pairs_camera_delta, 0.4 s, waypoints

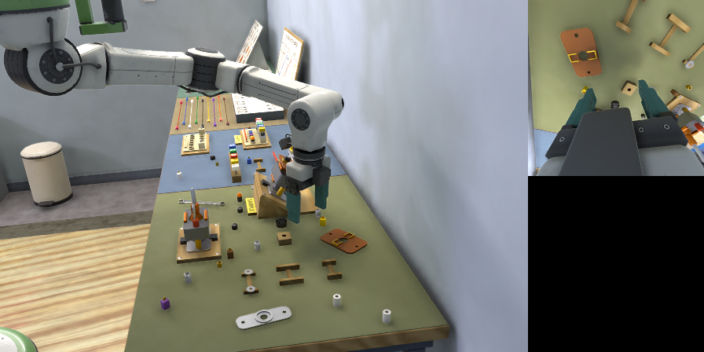R 98 75 1099, 2 90 44, -73 31 -61, 78. Base. Camera 608, -6 -91 -40

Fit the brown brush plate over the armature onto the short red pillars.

position x=+82 y=+38 z=+22 rotation rx=-2.1 ry=+3.8 rz=-1.1 | base forward=+0 left=+0 turn_left=+0.0
